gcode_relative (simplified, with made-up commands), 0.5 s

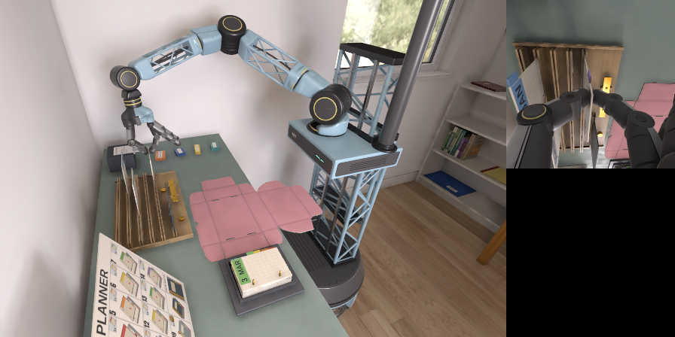R 766 -177 166, -11 10 -99, -99 -3 10, 0, tips 0 -12 175, 30 117 163, 0 8 178, -30 118 163. Base. Camera 728 865 717, -31 -78 -55, -94 35 3

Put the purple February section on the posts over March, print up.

G91 G1 X-1.4 Y-0.2 Z96.3
M100 (thumb) 0.0 1.5 -1.5
M100 (index) 0.0 -13.3 8.1
M100 (middle) 0.0 -3.4 -1.2
M100 (ring) 0.0 -8.5 7.1
